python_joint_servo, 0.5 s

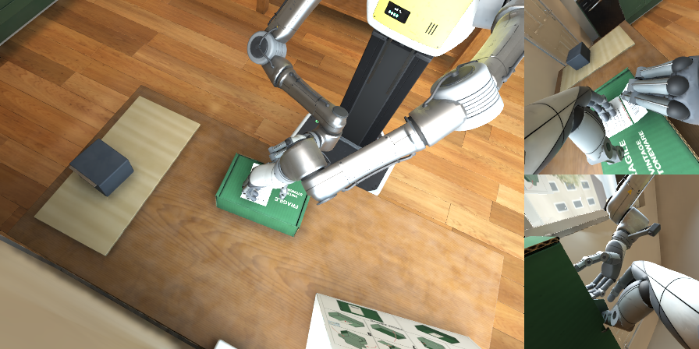R joints 32 24 -66 104 113 97 -110, 641 -127 112, 78 -52 -35, 43 5 90, 10, tips 15 30 135, 17 65 136, 7 47 80, -11 44 71. L joints 96 14 -129 52 -25 34 131, 698 -81 104, -2 24 -97, -32 92 24, 57, tips 13 -14 134, 27 -87 135, 6 -87 135, -11 -88 131. Torso joints 752. Base. Camera 1090 60 989, -43 -19 -88, -55 83 9
right.servo_j([0.565, 0.427, -1.150, 1.813, 1.972, 1.693, -1.919])
right.gripper.move(0.010)
right.move_thumb(0.015, 0.030, 0.135)
right.move_index(0.017, 0.065, 0.136)
right.move_middle(0.007, 0.047, 0.080)
right.move_ring(-0.011, 0.044, 0.071)
left.servo_j([1.680, 0.250, -2.243, 0.901, -0.434, 0.590, 2.293])
left.gripper.move(0.057)
left.move_thumb(0.013, -0.014, 0.134)
left.move_index(0.027, -0.087, 0.135)
left.move_middle(0.006, -0.087, 0.135)
left.move_ring(-0.011, -0.088, 0.131)
torso.move(0.752)
base.move(0.000, 0.000, 0.000)

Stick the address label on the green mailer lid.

right.servo_j([0.487, 0.456, -1.151, 1.924, 1.908, 1.710, -1.976])
right.gripper.move(0.000)
right.move_thumb(0.017, 0.038, 0.133)
left.servo_j([1.675, 0.231, -2.267, 0.878, -0.438, 0.597, 2.306])
left.gripper.move(0.064)
left.move_thumb(0.012, -0.014, 0.134)
left.move_index(0.024, -0.101, 0.135)
left.move_ring(-0.011, -0.089, 0.131)
